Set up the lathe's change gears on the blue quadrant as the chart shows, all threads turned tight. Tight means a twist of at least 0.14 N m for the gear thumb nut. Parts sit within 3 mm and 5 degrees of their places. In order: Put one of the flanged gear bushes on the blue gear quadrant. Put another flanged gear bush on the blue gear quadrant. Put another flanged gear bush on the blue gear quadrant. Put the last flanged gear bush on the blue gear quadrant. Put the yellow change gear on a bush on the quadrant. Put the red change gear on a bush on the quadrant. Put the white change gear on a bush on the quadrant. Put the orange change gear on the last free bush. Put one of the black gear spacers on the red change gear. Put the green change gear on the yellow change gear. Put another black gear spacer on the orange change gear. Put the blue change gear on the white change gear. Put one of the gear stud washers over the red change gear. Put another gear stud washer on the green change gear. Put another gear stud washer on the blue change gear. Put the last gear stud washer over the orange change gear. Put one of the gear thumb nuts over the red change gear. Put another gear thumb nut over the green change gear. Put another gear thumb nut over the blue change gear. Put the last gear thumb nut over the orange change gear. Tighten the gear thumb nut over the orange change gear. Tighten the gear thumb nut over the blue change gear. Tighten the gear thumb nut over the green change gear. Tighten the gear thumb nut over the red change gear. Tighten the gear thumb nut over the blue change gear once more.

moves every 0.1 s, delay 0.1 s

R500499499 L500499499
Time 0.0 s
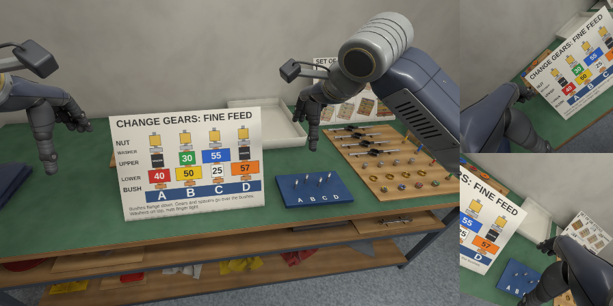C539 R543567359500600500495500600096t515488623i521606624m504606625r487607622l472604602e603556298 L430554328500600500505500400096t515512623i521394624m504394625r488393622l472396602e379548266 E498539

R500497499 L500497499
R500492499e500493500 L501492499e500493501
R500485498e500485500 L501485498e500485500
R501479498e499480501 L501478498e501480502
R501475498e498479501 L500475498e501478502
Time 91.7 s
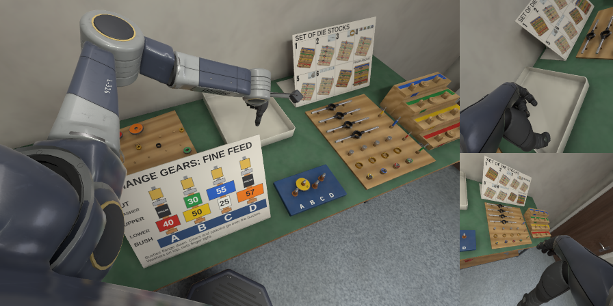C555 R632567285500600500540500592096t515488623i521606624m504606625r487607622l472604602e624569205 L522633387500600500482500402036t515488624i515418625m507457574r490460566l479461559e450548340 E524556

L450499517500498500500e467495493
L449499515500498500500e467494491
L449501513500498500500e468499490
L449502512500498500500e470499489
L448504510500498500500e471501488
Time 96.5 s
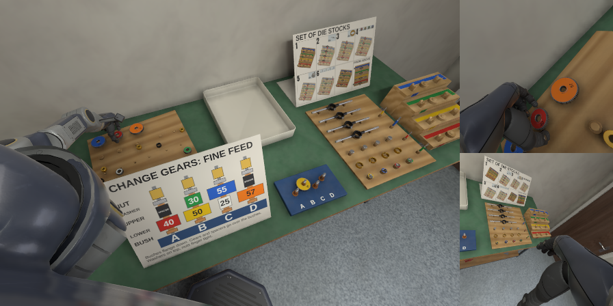C555 R632566286500600500540500592096t515488623i521606624m504606625r487607622l472604602e624568205 L385671396500600500517500402032t515486624i515421626m507457574r490460566l479461559e400582303 E524556

L499499498
L498499498
Le500496503
hold
hold
hold
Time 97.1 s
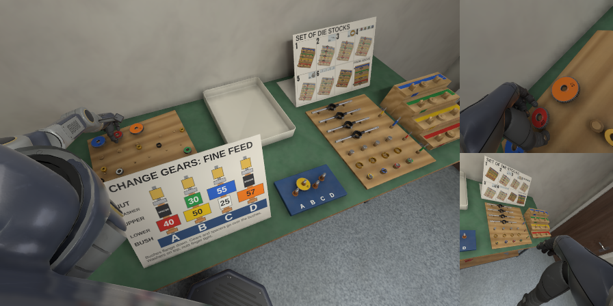C555 R632566286500600500540500592096t515488623i521606624m504606625r487607622l472604602e624568205 L385671396501600501517500402032t515486624i515421626m507457574r490460566l479461559e400581304 E524556

Lt500495500i500505500
hold
Lt500495500i500505500
Lt500496500i500505500
Lt500496500i500506500
Lt500496500i500506500
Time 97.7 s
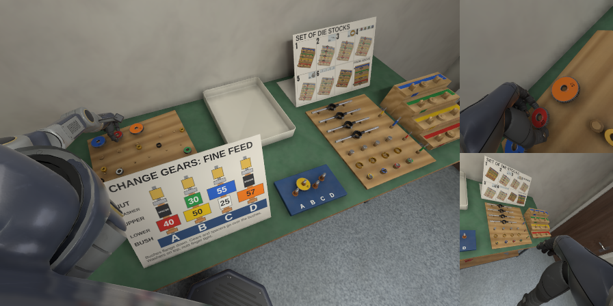C555 R632566286500600500540500592096t515488623i521606624m504606625r487607622l472604602e624568205 L385671396501600500517500402023t515480625i515427626m507457574r490460566l479461559e400581304 E524556

Lt500498499i500503499
Lt500493498i501508498m500500499r500500499l500500499
Lt501487497i502513497m500500497r500500497l500500497
Lt501485497i502514497
L500495499t501485497m500500497r500500497l501499498
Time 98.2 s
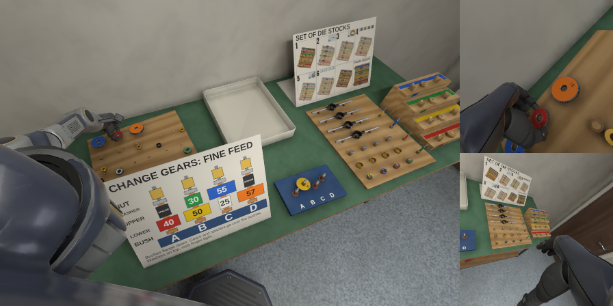C555 R632566286500600500540500592096t515488623i521606624m504606625r487607622l472604602e624568205 L385672396501600500517500402020t515479624i516430625m507457572r490460564l479461557e400581304 E524556

L500489499m500500497r500500497l501499498
L502479500m500500497l501499498
L505470501m500500497r500500497l500500498
L515467505500502500500
L530469511500503500500m500500497r500499497l500500498
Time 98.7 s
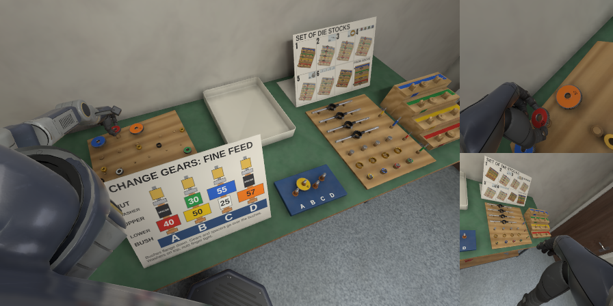C555 R632566286500600500540500592096t515488623i521606624m504606625r487607622l472604602e625568205 L386662397500600501517501401020t515478624i516430625m507457567r490460560l479460554e396574302 E524556

L541473515500503500500
L546476515500503500500e508471521
L548479513499503500500t502486497m500499498r500499498l500499499e512471522
L548480511
L549482508500501500500
